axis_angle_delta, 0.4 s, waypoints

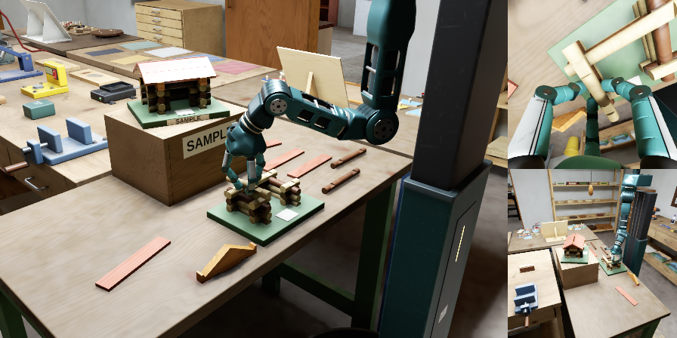R 279 237 104, 0 -1 -100, -87 -49 1, 24, tips 0 -18 152, 20 12 153, -17 10 151. Base. Camera -420 984 648, 60 -67 -44, -74 -67 1

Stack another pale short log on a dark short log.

position: 0.0 0.1 -0.1; rotation: 0.89 -0.36 0.29 0.4; gripper: 0.9; thumb: 0.0 0.2 -0.1; index: -0.9 -0.3 -0.4; middle: 0.3 0.1 -0.1
base: 0.0 0.0 0.0
